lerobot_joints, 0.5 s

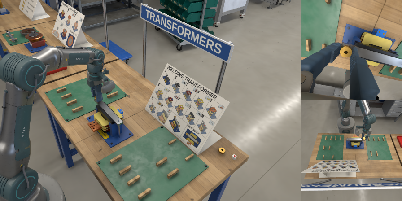R joints -29 20 94 0 66 -154, 503 258 135, 0 0 -100, 4 -100 0, 31. Torso joints 35. Base. Camera 124 -666 929, 48 61 -63, 81 -59 4
{"j1.pos": -28.7, "j2.pos": 20.3, "j3.pos": 93.7, "j4.pos": -0.3, "j5.pos": 65.9, "j6.pos": -153.6, "grip.pos": 34, "t1.pos": 34.6, "forward.pos": 0.0, "left.pos": 0.0, "turn_left.pos": 0.0}

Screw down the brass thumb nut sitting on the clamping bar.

{"j1.pos": -30.4, "j2.pos": 19.4, "j3.pos": 95.2, "j4.pos": -0.4, "j5.pos": 65.6, "j6.pos": -83.1, "grip.pos": 24, "t1.pos": 34.6, "forward.pos": 0.0, "left.pos": -0.1, "turn_left.pos": 0.0}
